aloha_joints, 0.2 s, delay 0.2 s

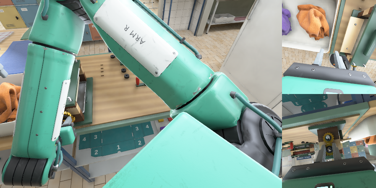R joints 118 -7 -126 122 -111 98 -22, 490 -38 108, 74 -44 -50, 51 86 0, 22. L joints 103 13 -89 64 99 -98 20, 706 48 239, 1 -1 -100, -51 -86 0, 34. Torso joints 629. Base. Head -44 47. Camera 114 -54 534, 49 -47 -74, -69 -72 0
[1.795, 0.227, -1.562, 1.109, 1.733, -1.708, 0.355, 0.31, 2.063, -0.116, -2.196, 2.128, -1.929, 1.705, -0.391, 0.20, 0.629, 0.000, 0.000, 0.000, -0.761, 0.823]

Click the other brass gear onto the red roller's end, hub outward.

[1.795, 0.227, -1.562, 1.109, 1.733, -1.709, 0.355, 0.31, 2.064, -0.105, -2.214, 2.121, -1.951, 1.695, -0.398, 0.00, 0.629, 0.000, 0.000, 0.000, -0.760, 0.823]
